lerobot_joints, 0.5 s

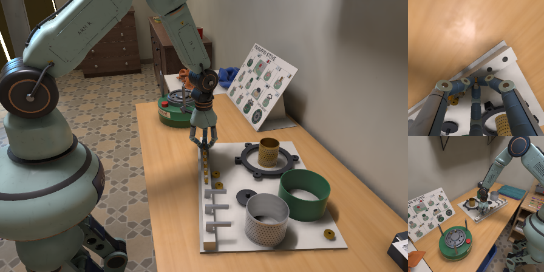R joints -14 41 110 -2 24 6, 448 111 66, 0 0 -100, 99 17 0, 7, tips 0 -11 146, 10 6 145, -10 6 145. Torso joints 315. Base. Camera 228 -729 644, 21 82 -53, 97 -26 -1
{"j1.pos": -13.5, "j2.pos": 41.1, "j3.pos": 110.3, "j4.pos": -2.4, "j5.pos": 23.8, "j6.pos": 6.1, "grip.pos": 5, "thumb_x.pos": 0.0, "thumb_y.pos": -11.0, "thumb_z.pos": 145.5, "index_x.pos": 9.9, "index_y.pos": 5.6, "index_z.pos": 145.2, "middle_x.pos": -10.2, "middle_y.pos": 6.0, "middle_z.pos": 145.5, "t1.pos": 314.7, "forward.pos": 0.0, "left.pos": 0.0, "turn_left.pos": 0.0}

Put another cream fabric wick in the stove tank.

{"j1.pos": -14.8, "j2.pos": 31.9, "j3.pos": 110.6, "j4.pos": -2.2, "j5.pos": 33.0, "j6.pos": 6.3, "grip.pos": 0, "thumb_x.pos": 0.0, "thumb_y.pos": 4.8, "thumb_z.pos": 136.5, "index_x.pos": -8.4, "index_y.pos": -5.0, "index_z.pos": 132.6, "middle_x.pos": 8.8, "middle_y.pos": -5.1, "middle_z.pos": 132.5, "t1.pos": 314.8, "forward.pos": -0.1, "left.pos": 0.1, "turn_left.pos": 0.0}
